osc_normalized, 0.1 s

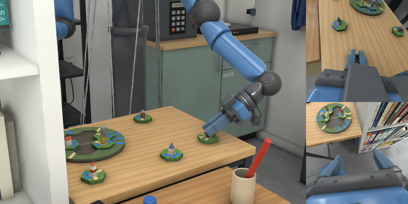R 481 -94 141, 47 42 -78, 76 -64 12, 94. L 423 519 37, 42 -67 -61, -85 -53 0, 15. Base. Camera 1490 763 498, -88 -35 -33, -37 93 1

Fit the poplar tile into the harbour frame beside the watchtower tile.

[0.000, 0.000, 0.000, 0.000, 0.000, 0.000, -1.00, 0.012, -0.025, 0.030, 0.001, 0.002, 0.062, 0.99, 0.000, 0.000, 0.000]
